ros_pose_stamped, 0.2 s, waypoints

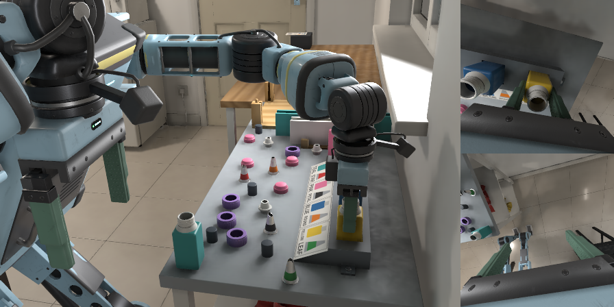R 341 -314 271, 0 0 -100, 0 -100 0, 110. L 610 50 70, 0 -1 -100, -2 -100 1, 43. Base. Camera 581 -666 515, -23 88 -41, 97 23 -5
right_pose: {position: {x: 0.3406, y: -0.3141, z: 0.2706}, orientation: {x: -1.000, y: 0.001, z: 0.000, w: 0.000}}
right_gripper: {position: 0.1100}
left_pose: {position: {x: 0.6101, y: 0.0500, z: 0.0701}, orientation: {x: 1.000, y: -0.011, z: -0.001, w: 0.005}}
left_gripper: {position: 0.0432}
base: {forward: 0.0000, left: 0.0000, turn_left: 0.000}

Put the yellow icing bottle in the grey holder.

right_pose: {position: {x: 0.3393, y: -0.3135, z: 0.2703}, orientation: {x: -1.000, y: 0.001, z: 0.000, w: 0.000}}
left_pose: {position: {x: 0.6102, y: 0.0503, z: 0.0699}, orientation: {x: 1.000, y: -0.011, z: -0.002, w: 0.006}}
left_gripper: {position: 0.0577}
base: {forward: -0.0007, left: 0.0003, turn_left: 0.000}
